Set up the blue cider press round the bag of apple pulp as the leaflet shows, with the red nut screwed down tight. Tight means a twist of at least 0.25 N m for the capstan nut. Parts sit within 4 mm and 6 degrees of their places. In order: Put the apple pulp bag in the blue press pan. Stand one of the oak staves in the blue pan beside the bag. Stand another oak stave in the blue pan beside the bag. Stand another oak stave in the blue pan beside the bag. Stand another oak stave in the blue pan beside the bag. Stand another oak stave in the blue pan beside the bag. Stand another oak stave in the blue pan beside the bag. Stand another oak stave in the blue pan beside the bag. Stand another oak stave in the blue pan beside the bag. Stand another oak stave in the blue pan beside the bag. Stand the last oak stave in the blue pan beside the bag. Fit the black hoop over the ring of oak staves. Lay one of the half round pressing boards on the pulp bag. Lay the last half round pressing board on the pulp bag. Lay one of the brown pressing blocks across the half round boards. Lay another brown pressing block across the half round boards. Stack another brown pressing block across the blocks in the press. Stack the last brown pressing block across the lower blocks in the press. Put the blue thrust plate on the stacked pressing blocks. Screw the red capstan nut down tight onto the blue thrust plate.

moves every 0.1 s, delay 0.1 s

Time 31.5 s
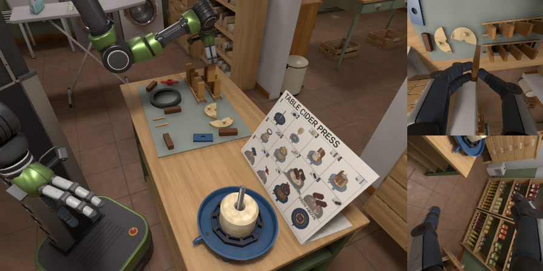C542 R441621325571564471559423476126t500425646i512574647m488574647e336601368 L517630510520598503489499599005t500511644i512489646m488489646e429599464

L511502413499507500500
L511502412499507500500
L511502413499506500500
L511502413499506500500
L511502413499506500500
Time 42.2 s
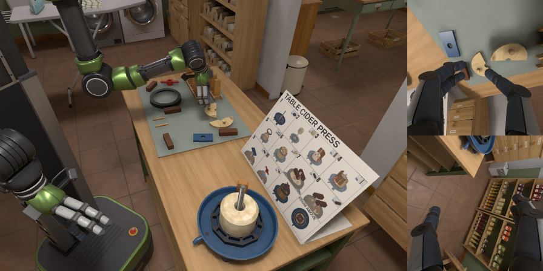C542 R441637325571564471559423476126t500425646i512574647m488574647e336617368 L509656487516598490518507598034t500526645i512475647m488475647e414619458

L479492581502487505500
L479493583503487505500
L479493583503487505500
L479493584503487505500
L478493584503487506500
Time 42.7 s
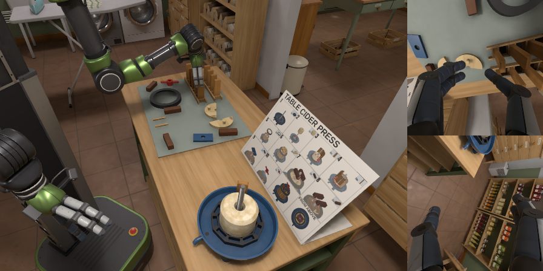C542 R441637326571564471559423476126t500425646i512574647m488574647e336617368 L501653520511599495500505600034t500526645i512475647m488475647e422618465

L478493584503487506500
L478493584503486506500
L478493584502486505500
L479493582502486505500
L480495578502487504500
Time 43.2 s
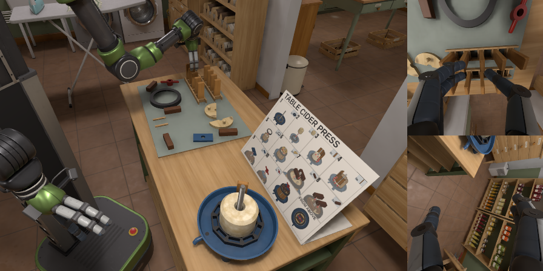C542 R441637326571564471559423476126t500425646i512574647m488574647e336617368 L494651551504600498483503598034t500526645i512475647m488475647e431614477

L483501566502489504500
L486508552501491503500
L490516533501494502500
L494520518
L497516507
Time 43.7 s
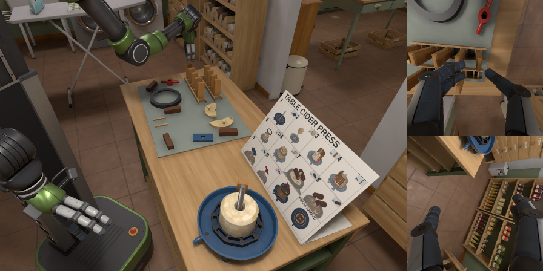C542 R441637326571564471559423476126t500425646i512574647m488574647e336617368 L489655575500600499469501595034t500526645i512475647m488475647e438606493

hold
R499500499 L499502500
hold
hold
hold
hold
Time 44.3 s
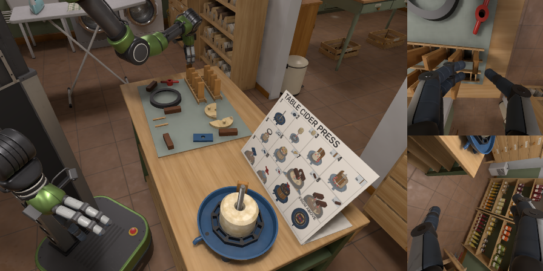C542 R441637326571564471559423476126t500425646i512574647m488574647e337617368 L488657576500600500469500595034t500526645i512475647m488475647e438606493

L499506500t500496500i500505500m500505500
L499512500500499500500
L499517500t500496500i500505500m500505500
L500516500t500496500i500505500m500505500
L500513500t500496500i500505500m500505500
L499508500t500496500i500505500m500505500
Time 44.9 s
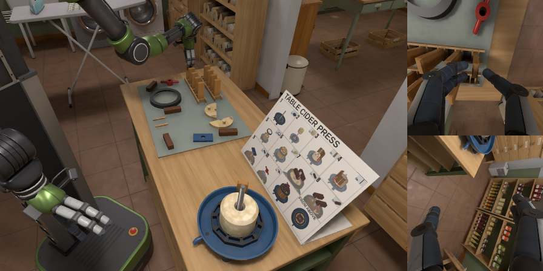C542 R441637326571564471559423476126t500425646i512574647m488574647e337617368 L489662576499600500468500595023t500521645i512481647m488481647e439606493

Lt500496500i500505500m500505500
Lt500496500i500505500m500505500
Lt500496500i500505500m500505500
Lt500496500i500505500m500505500
Lt500496500i500505500m500505500
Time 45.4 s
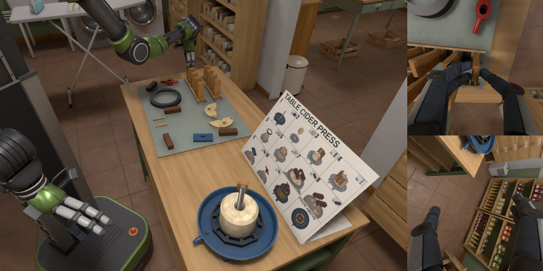C542 R441637326571564471559423476126t500425646i512574647m488574647e337617368 L489664576500600500468500595010t500515645i512488647m488488647e439606493

Lt500499500i500501500m500501500
Lt500487494i500510495m500510495
Lt500476486i500519490m500519490
L499493500t500468480i500525486m500526486
L499482500t500470481
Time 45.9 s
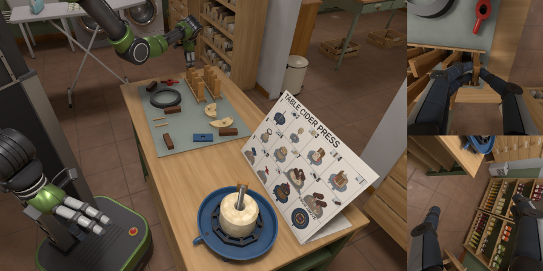C542 R441637326571564471559423476126t500425646i512574647m488574647e337617368 L489664576499600500468500595005t500513644i512490646m488490646e439606493

L499466499t500471482
L500452497
L502441491501501500500i500525487m500526486
L505436482501503500500
L509440469501505501500
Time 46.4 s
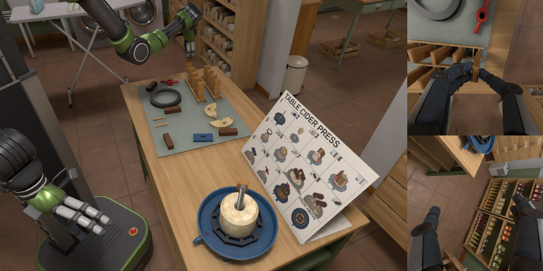C542 R441637326571564471559423476126t500425646i512574647m488574647e337617368 L489645574500600501469499595005t500512643i512490646m488490646e439606493

L513448455500506501500
L518461442500508502500
L522473431501509502500
L525484424502511502500
L527493419502511501500
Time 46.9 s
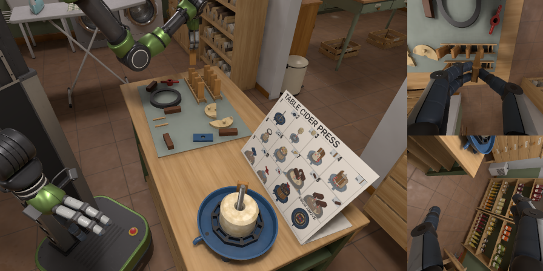C542 R441637326571564471559423476126t500425646i512574647m488574647e337617368 L497630551498600503480496598005t500512643i512490646m488490646e440610483

L528498419502512501500t500472484i500526486
L530500419501512501500
L531501420501512500500
L532501420501512500500
L533501421502512499500
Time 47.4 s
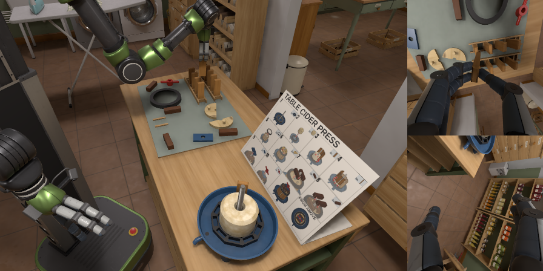C542 R441637326571564471559423476126t500425646i512574647m488574647e337617368 L509629519498600507497493600005t500512644i512490646m488490646e439613469

L534501421502512499500
L535501422501513499500
L535501422501513499500
L535501422500513498500
L535501422500513498500
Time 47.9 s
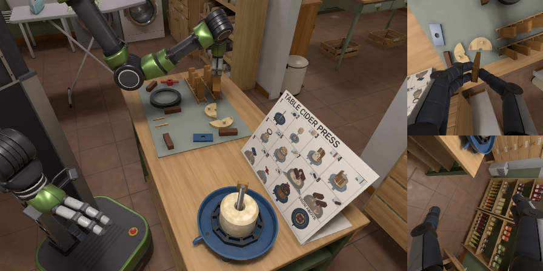C542 R441638325571564471559423476126t500425646i512574647m488574647e336617368 L523630487501600510514490598005t500512644i512490646m488490646e442613459

L535500422500513498500
L534501422500514498500
L532501422499514498500
L531501422498514498500
L529500421498514498500
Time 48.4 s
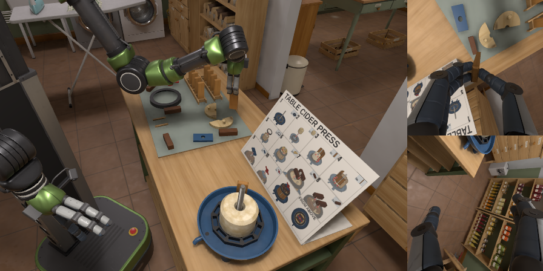C542 R441638325571564471559423476126t500425646i512574647m488574647e336617368 L537631455505599510532490594005t500512644i512490646m488490646e450609449

L527501420498514498500
L524501419497515499500
L520502418497515500500
L516501417496515501500
L511502416496515502500t500473485i500526485m500527485
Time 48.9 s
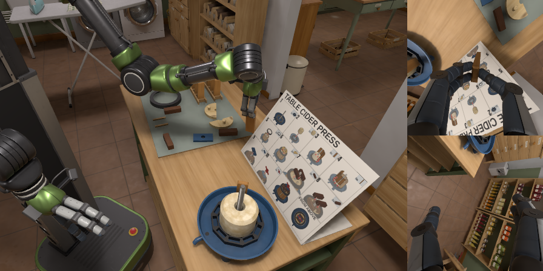C542 R441638325571564471559423476126t500425646i512574647m488574647e336617368 L547632421506600506551492586005t500512644i512490646m488490646e458602436

L506502416495515503500
L502502416495515504500
L498503416495514505500
L495505417495514506500
L493509424495513506500
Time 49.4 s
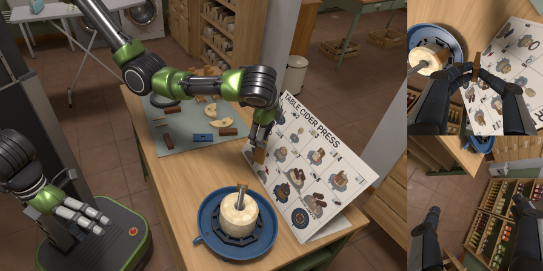C542 R441638325571564471559423476126t500425646i512574647m488574647e336617368 L547634387500600499568500574005t500512644i512490646m488490646e464592421

L492513435496512505500
L493517453497508503500
L495523471498505502500
L497526486
L498529496
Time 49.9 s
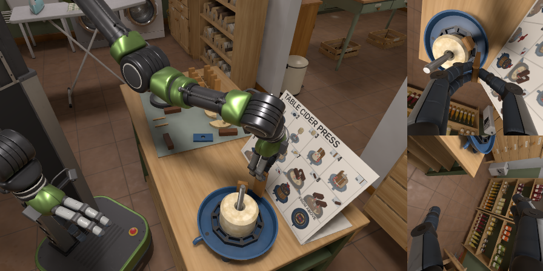C542 R441638325571564471559423476126t500425646i512574647m488574647e336617368 L545642367494600496575507565005t500512644i512490646m488490646e466583411

L499523500
L499515501
hold
hold
hold
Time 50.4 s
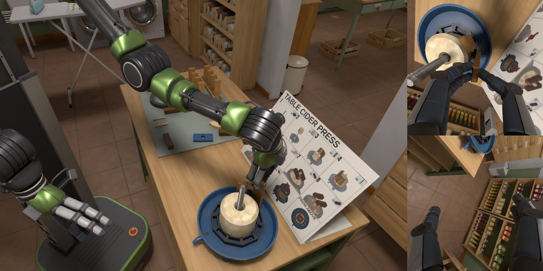C542 R441638325571564471559423476126t500425646i512574647m488574647e336617368 L545648367495600496575507565005t500512644i512490646m488490646e467582411

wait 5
L499498502
hold
hold
L499499501
hold
Lt500474486i500527484m500527484
hold
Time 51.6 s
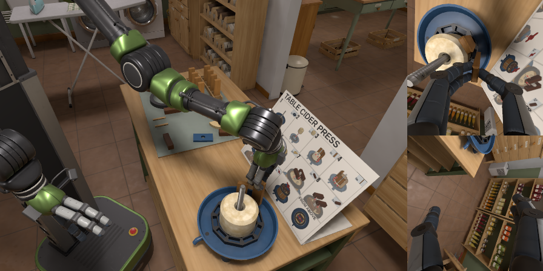C542 R441638325571564471559423476126t500425646i512574647m488574647e336617368 L545648367495600496575507565005t500512644i512490646m488490646e467583411

L497500499499501501500
L493502497
L491507496499501502500
L492513497499500502500
L495516499
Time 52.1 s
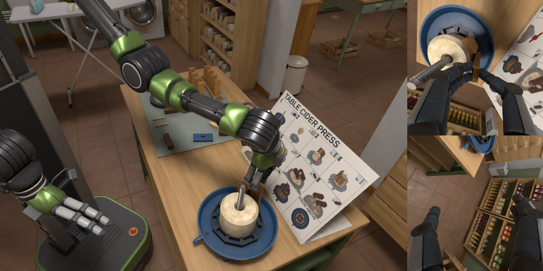C542 R441638325571564471559423476126t500425646i512574647m488574647e336617368 L543650366493600495576509564005t500512644i512490646m488490646e466583411

L497517500
L498514501
hold
hold
hold
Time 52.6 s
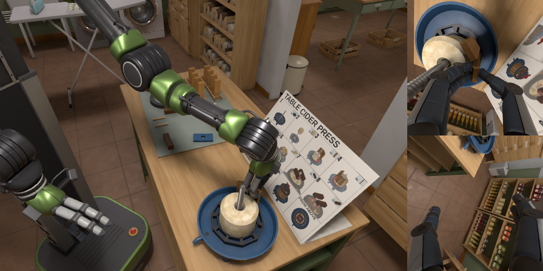C542 R441638325571564471559423476126t500425646i512574647m488574647e336617368 L542655366492600494576510565005t500512644i512490646m488490646e467582411

hold
Lt500486494i500514493m500515493
L499499501499500501500t500501500i500501500m500501500
Lt500501500i500499500m500499500
L500499502498500502500t500502500i500497500m500497500
L501499502498500502500t500503500i500497500m500496500
L502497503498500502500t500508501i500490500m500490500
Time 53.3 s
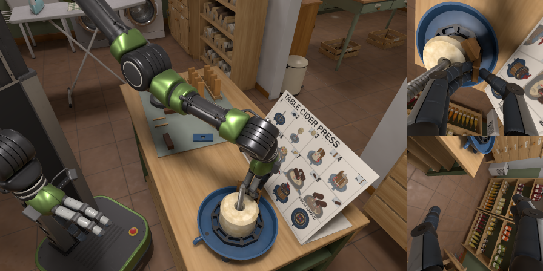C542 R441638325571564471559423476126t500425646i512574647m488574647e336617368 L542655366491599493576512564010t500515644i512487647m488487647e467582411

L501487503t500513501i500487500m500487500
L500477503t500509501i500490500m500490500
L498471508499499500500i500494500
L496473516500498500500
L493478535500495500500
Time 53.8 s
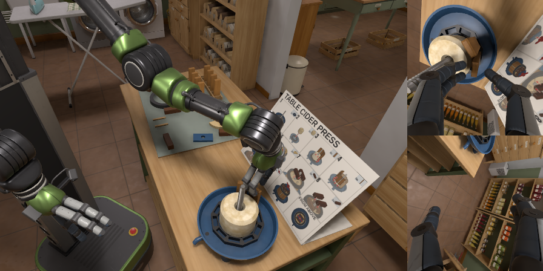C542 R441638325571564471559423476126t500425646i512574647m488574647e336617368 L543649367489599491575514565034t500526645i512475647m488475647e466585413

L490484553501492500500
L488490570501489499500
L486495580501487499500
L485499585501487499500
L484501587502486499500
